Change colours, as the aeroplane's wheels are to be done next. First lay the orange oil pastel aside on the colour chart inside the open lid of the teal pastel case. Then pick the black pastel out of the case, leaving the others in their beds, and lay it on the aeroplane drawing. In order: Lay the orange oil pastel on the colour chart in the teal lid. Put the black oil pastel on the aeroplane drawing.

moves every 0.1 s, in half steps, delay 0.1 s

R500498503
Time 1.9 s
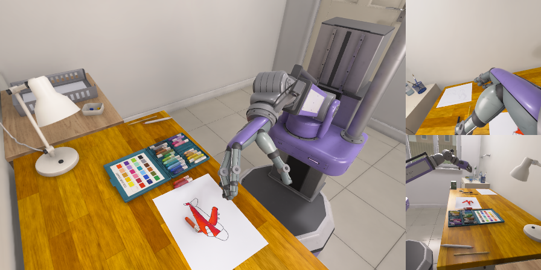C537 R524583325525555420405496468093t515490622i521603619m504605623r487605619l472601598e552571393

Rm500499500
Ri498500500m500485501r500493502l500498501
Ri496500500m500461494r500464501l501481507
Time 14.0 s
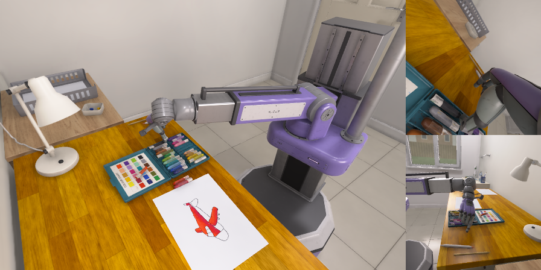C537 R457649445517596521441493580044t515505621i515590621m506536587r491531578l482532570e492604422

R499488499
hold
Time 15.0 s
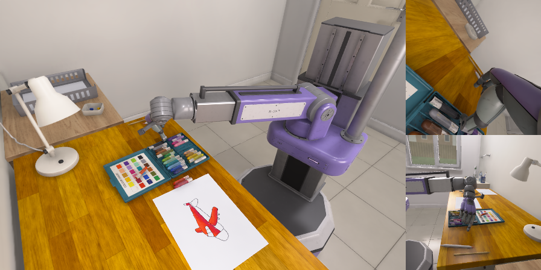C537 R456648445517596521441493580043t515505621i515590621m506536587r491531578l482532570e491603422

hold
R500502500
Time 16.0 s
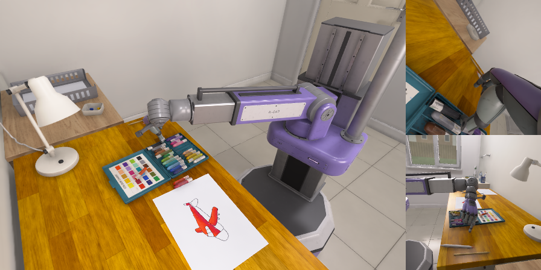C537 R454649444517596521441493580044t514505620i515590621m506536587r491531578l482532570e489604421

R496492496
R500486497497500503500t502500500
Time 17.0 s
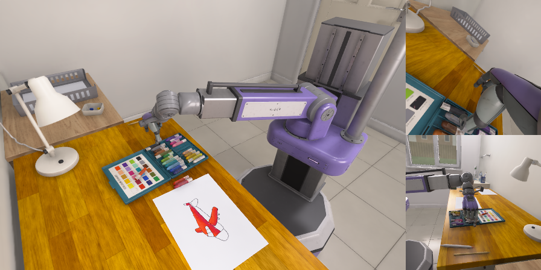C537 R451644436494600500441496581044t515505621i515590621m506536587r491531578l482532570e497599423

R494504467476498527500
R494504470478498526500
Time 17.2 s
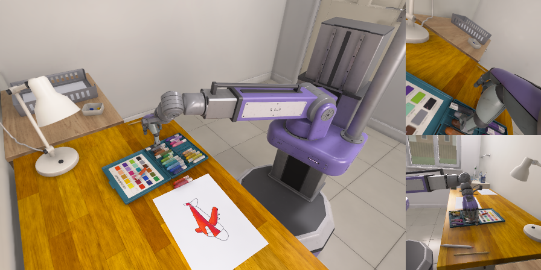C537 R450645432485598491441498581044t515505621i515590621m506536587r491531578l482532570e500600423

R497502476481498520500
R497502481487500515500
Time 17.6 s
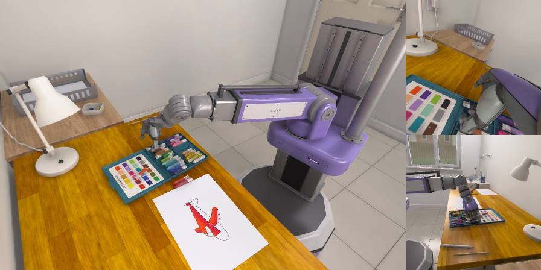C537 R448645426471593479441500581044t515505621i515590621m506536587r491531578l482532570e506603424

R501498501
hold
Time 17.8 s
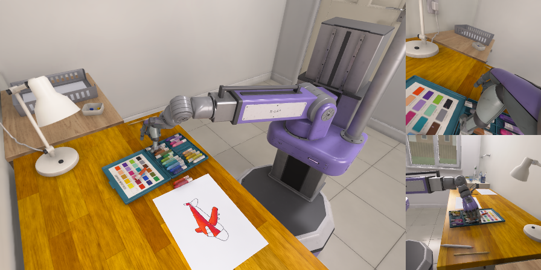C537 R448645426470593478441500581044t515505621i515590621m506536587r491531578l482532570e506603424

hold
R501504499500496500500t500503496i500496495
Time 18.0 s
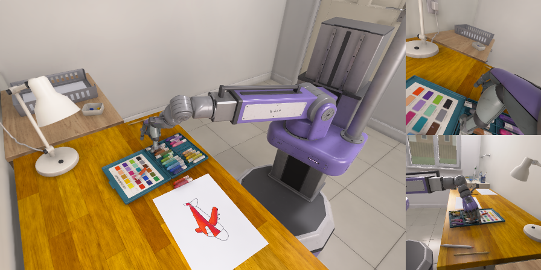C537 R448645426470593478441500581044t515505621i515590621m506536587r491531578l482532570e506603424

R500510497500492500500t500507490i500493490
R500514494500490500500t501510487i501490485
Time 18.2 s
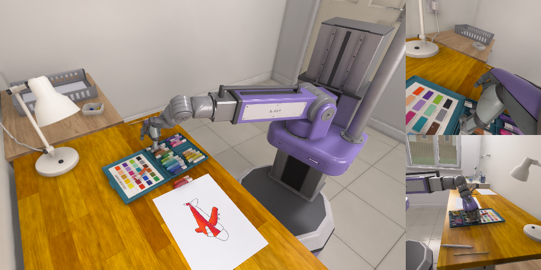C537 R448645426470593477440500580042t515505620i515589620m506536587r491531578l482532570e506603424

R499516493500490500500t502511489i502490488
R500516494500490500500t502510492i502490493
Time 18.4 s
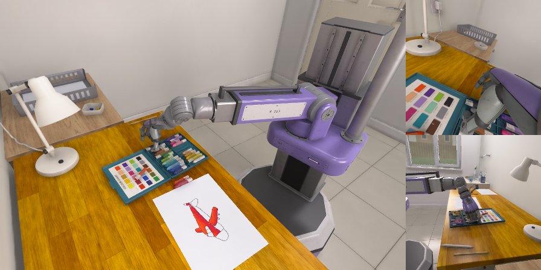C537 R448647425471593476437500578033t515512612i515583612m506536587r491531578l482532570e507604425

R499516496500492500500t501510496i501490498
R500514497500494500500t501510498i501490500
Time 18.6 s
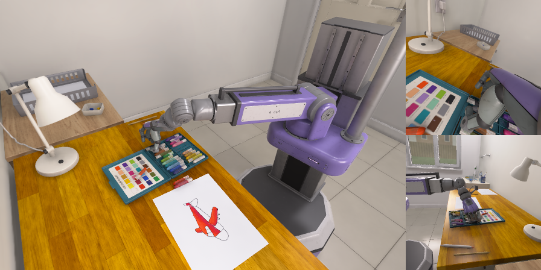C537 R448649424472593476435500576023t517519606i517576605m506536587r491531578l482532570e507606425

R501514499t500511499i501489500
R501510501t500509500i500495500
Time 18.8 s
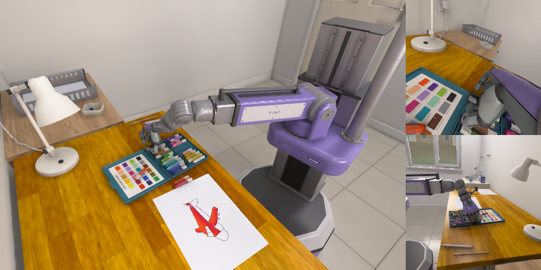C537 R448650424472593475433500574014t517524605i517570605m506536587r491531578l482532570e507607426

R501508501t500506500i501495499
R500506500t500495500
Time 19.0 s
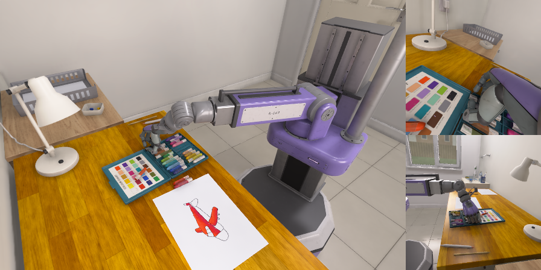C537 R448652424473593475433500574005t517531604i518565605m506536587r491531578l482532570e507608426

Rt500497498i501494497m500499497r500499497l501500498
Rt500497500i500498500m500501500r500500499l500500501
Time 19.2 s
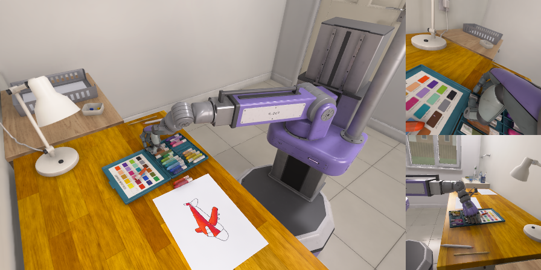C537 R448652424472593475433500574003t517532604i518563605m506536587r491531578l482532570e507609426

Rt500503500m500500501
Rt500504501r500500501
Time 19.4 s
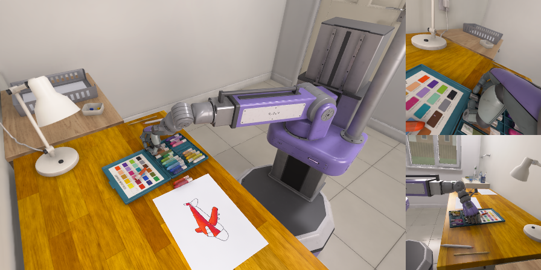C537 R448653424472593475433500574004t517529603i519560603m506536585r491531577l482532569e507609426

Rt500501500m500500501
Rt500502498i500497498m500500499r500500498l501500499
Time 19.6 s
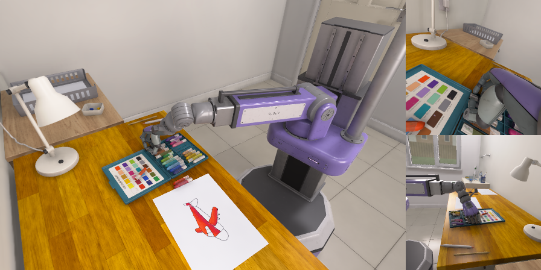C537 R448653424472593475433500574002t517531604i518561605m506536587r491531578l482532570e507609426

R501500501t500503500i500496499m500501500r500500499l501501500
R501502501t500505500i501495499
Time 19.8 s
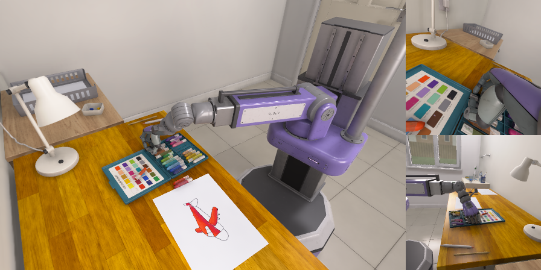C537 R448653424472593475433500574002t517532604i518561604m506536587r491531578l482532570e507609426

Ri500496500m500500501
R500502500t500504500i501496499l500500501
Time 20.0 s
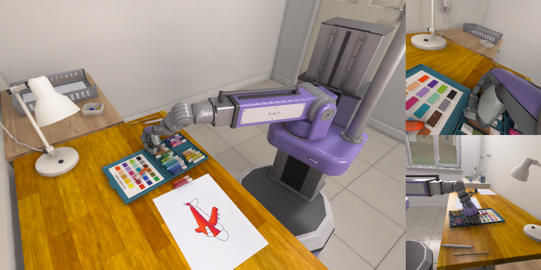C537 R448653424472593475433500574000t517535604i519558604m506537587r491531578l482532570e507609426

Rt500500499i500499499
Rt501502498i501497498m500499497r500499497l501500499
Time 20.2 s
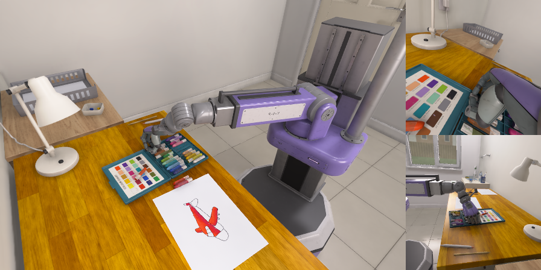C537 R448653424472593475433500574000t517536605i519557604m506536587r491531578l482532570e507609426

Rt501505496i501495496m500498496r500499496l502499496
Ri501495497m500498496r500499496
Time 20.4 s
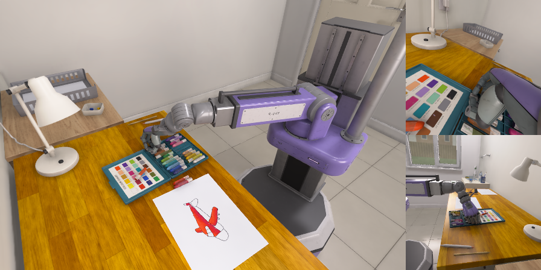C537 R448653424472593475433500574000t517535604i519556603m506536587r491531578l482532570e507609426

Rt500506497i501494497m500498496r500499496l502499496
Rm500498496r500499496l501499496
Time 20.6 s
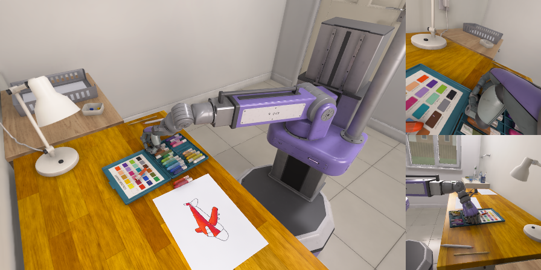C537 R448653424472593475433500574000t518536604i519556603m506535584r491531575l483531567e507610426

Rt500506496m500498496r500499496l501499496
R500496500m500499496r500499496l501499496
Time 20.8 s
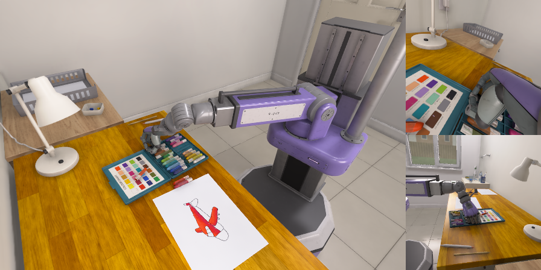C537 R448653424472593475433500574000t518537604i520556603m506534581r492530573l483531564e507610426

R500490500m501499496r500499496l501500496
R501480499m501499496r500499496
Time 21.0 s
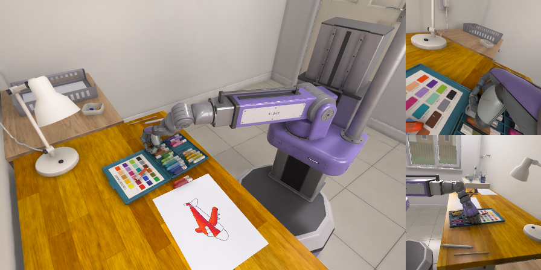C537 R448653424473593475433500574000t518537604i520556603m506532579r492529571l483530562e507609426

R504472496m500499496r500499496
R514464482500496500500m500499496r500500496l500501498
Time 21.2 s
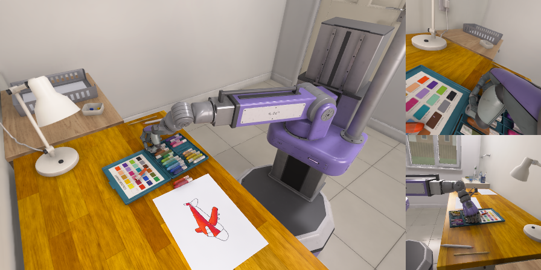C537 R448651424473593475433500574000t518537604i520556603m507532576r492529569l484530559e507608426

R524460464501492499500
R542464440501490499500m500500497r500500496
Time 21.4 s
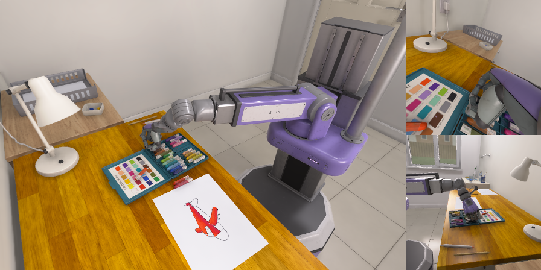C537 R449648422473593475432500574000t518537604i520556603m507531574r492528567l483530558e508605425

R554474420501488499500
R562486408503488497500
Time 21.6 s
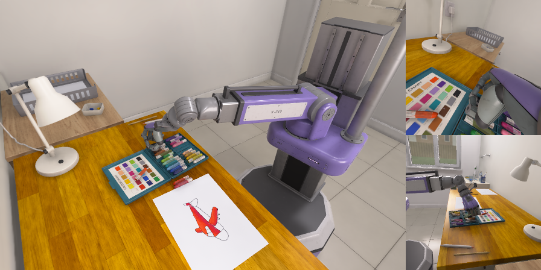C537 R453644417474593474430500571000t518537604i520556603m507531572r492529566l483531557e511602421

R565492405503486497500m500501498r500500497
R566498404503486497500
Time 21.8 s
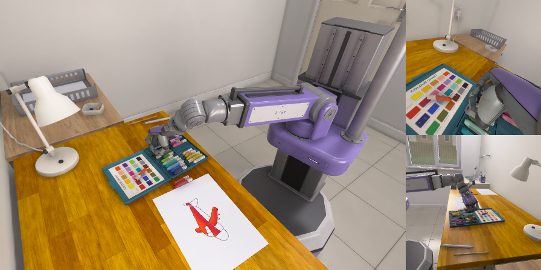C537 R459643408476594474427500568000t518537604i520556603m507531571r492528565l483531557e517601415

R566500404503486497500
R564500404503486497500
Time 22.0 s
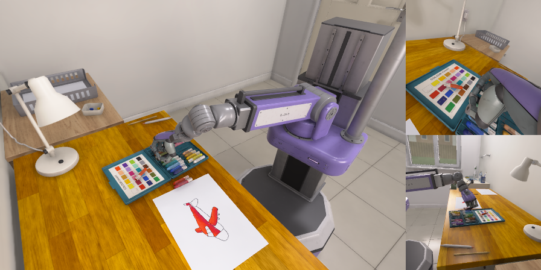C537 R466642398477594475424499565000t518537604i520556603m507532570r492528564l483531557e522601408

R564500404500486497500
R565500402500486497500
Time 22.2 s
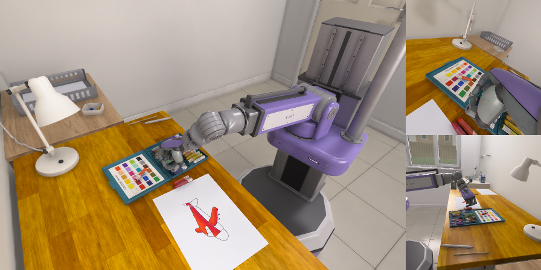C537 R471643391479594475422499562000t518537604i520556603m507532570r492528564l483531557e527601401

R565500402502486496500
R565500402503486497500
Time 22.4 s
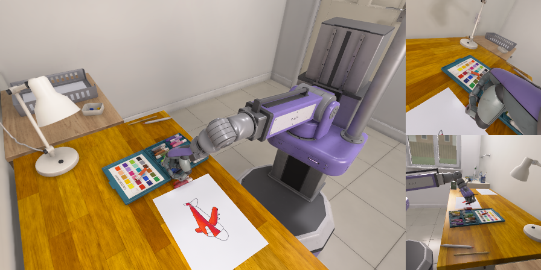C537 R479643379481595474418499558000t518537604i520556603m507532570r492528564l483531556e532601394

R564502404502486496500
R561512409502488496500
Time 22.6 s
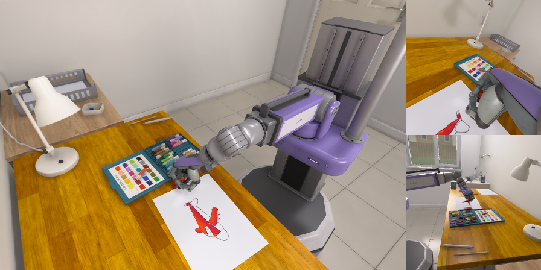C537 R485643369483595475416499554000t518537604i520556603m507532570r492528564l483531556e537600387

R556522416502488496500
R544534435501488499500
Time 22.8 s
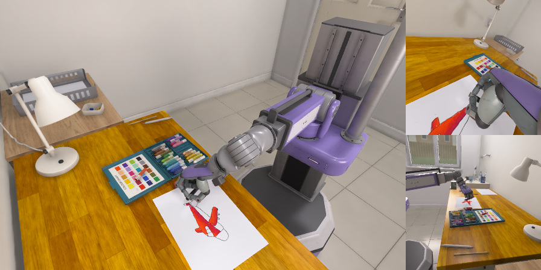C537 R492644360485596475414499550000t518537604i520556603m507532570r492528564l483531556e541601380

R529540457501490499500
R515540478
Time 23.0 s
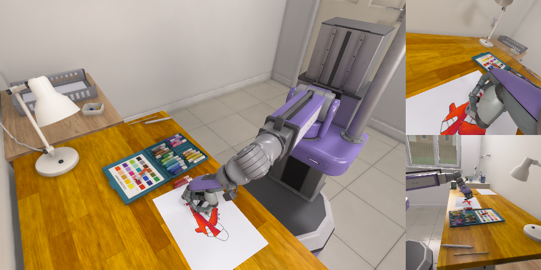C537 R496647352486596476412499547000t518537604i520556603m507532570r492528564l483531556e545603374

R506534492499496499500
R501524499
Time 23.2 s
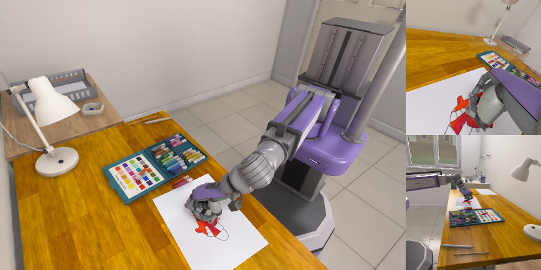C537 R498651349487596476411499545000t518537604i520556603m507532570r492528564l483531556e546607372

R500516503
R500508503
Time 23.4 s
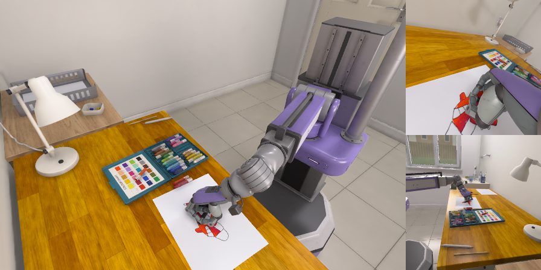C537 R499654349487596475410499544000t518537604i520556603m507532570r492528564l483531556e546609373

hold
hold
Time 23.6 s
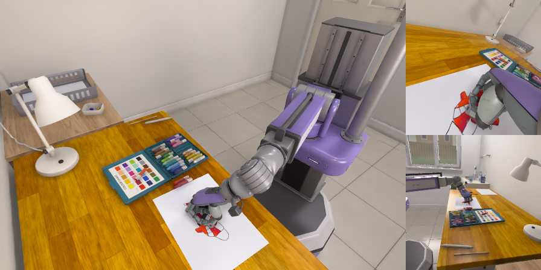C537 R499655349487596475410500544000t518537604i519556603m507532570r492528564l483531556e546610373

hold
R500496500t500503498i501497499r500500499
Rt499500500i501500500r500500501l500500501
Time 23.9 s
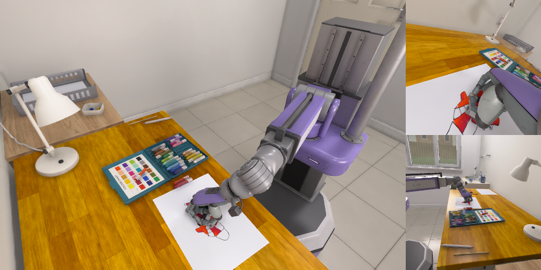C537 R499655349488596475410500544000t518537604i519556603m507532570r492528564l483531556e546610373

R500490503t500499500i500501500r499500500l500500499
R500484503r500500499l501500500
